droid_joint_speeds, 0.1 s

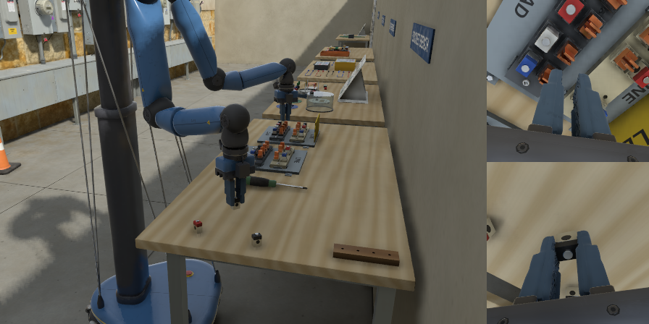R joints 38 1 102 0 -103 14, 366 -438 74, 0 0 -100, 78 62 0, 21. L joints 22 15 88 0 -103 -92, 498 382 97, 0 0 -100, 94 34 0, 14. Torso joints 818. Base. Camera 482 -1474 564, -9 93 -34, 100 9 0

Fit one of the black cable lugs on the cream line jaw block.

[-0.62, -0.17, 0.36, -0.03, -0.18, 0.34, 1.00, -0.01, 0.00, 0.01, 0.00, 0.00, 0.01, 0.85, 0.000, 0.000, 0.000, 0.00]
